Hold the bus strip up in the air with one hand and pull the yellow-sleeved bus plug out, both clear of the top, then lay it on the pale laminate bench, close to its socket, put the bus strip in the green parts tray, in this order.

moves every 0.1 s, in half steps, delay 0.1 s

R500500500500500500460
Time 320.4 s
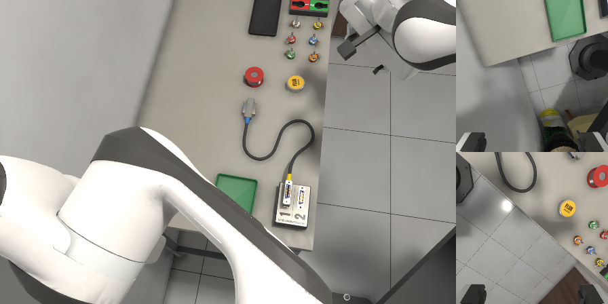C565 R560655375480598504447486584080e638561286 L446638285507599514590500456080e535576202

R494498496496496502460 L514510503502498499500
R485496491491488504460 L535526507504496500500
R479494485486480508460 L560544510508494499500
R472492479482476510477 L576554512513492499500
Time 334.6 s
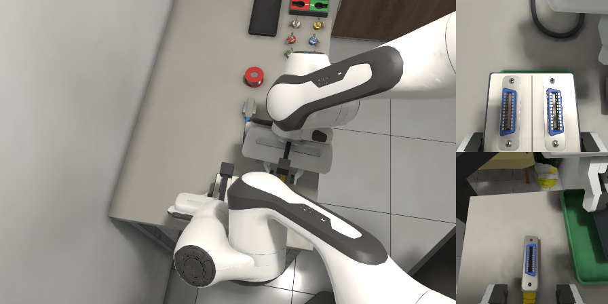C565 R518695325482572433403500526042e604577310 L486699311512580559598500480075e558604215

R539432547 L500530500
R536448539 L500520500
R527464528 L500512500
R514482514
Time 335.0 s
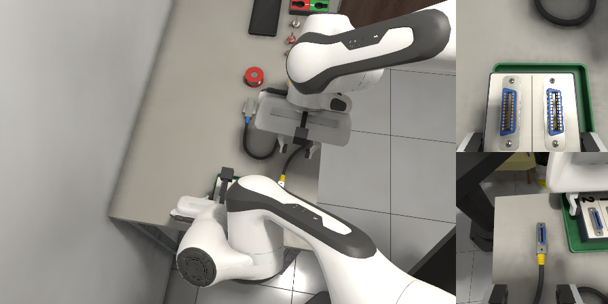C565 R527681334482572433404500526042e612573308 L486705312512580559598500480075e558607217

L499500498
hold
hold
L500502500500502500510
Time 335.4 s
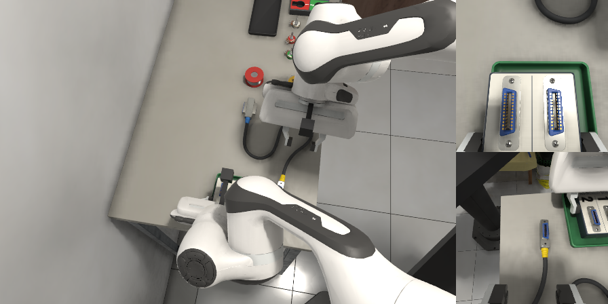C565 R527680335482572433403500526042e612572308 L486705311512580559598500479075e558607217

R500500500
hold
hold
L500498500
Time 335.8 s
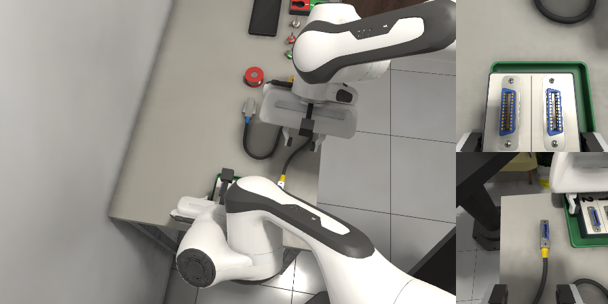C565 R527680335482572433403500526042e612572308 L486705311513580559598500479080e558607217

L500486494
L496466486
L495446478e502466469
L496434474
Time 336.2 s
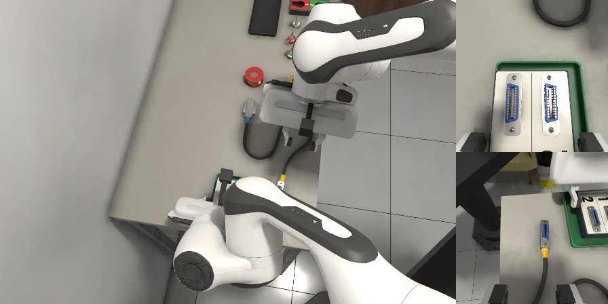C565 R527680335482572433403500526042e612572308 L485698309513580559598500479080e558602213

L495430472
L494430474
L495440478
L498454484e500478470
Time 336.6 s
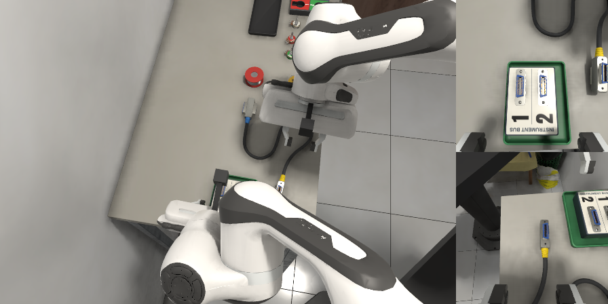C565 R527680335482572433403500526042e612572308 L484684303513580559598500479080e557592204

L497476493
hold
hold
hold
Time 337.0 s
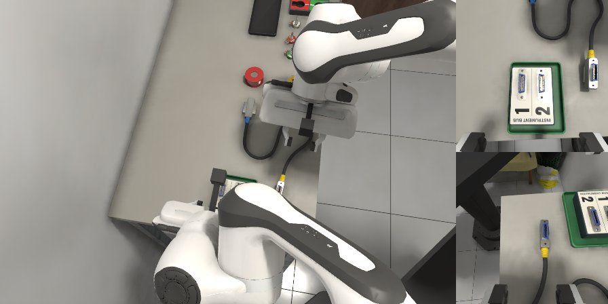C565 R527680335482572433403500526042e612572308 L483680302513580559598500479080e557591202

L502500499
hold
hold
hold
hold
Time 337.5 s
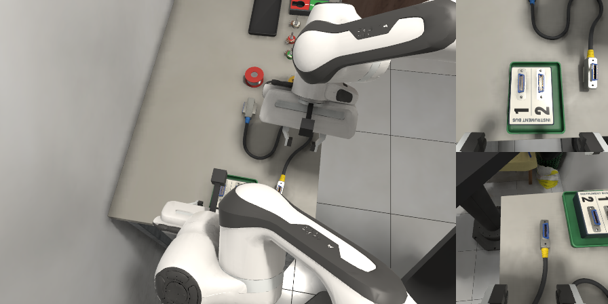C565 R527680335482572433403500526042e612572308 L484680302513580559598500479080e557591201

hold
hold
hold
hold
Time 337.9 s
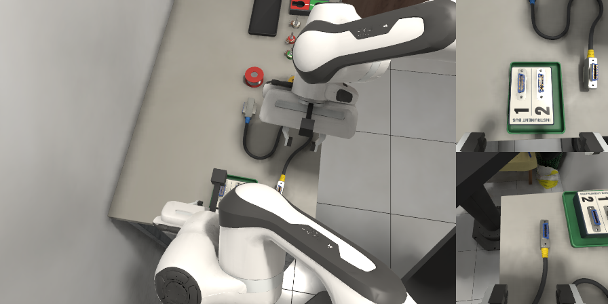C565 R527680335482572433403500526042e612572308 L484680302513580559598500479080e557591201

hold
hold
hold
hold
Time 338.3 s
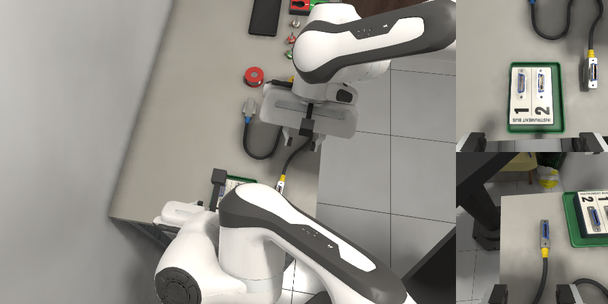C565 R527680335482572433403500526042e612572308 L484680302513580559598500479080e557591201

done
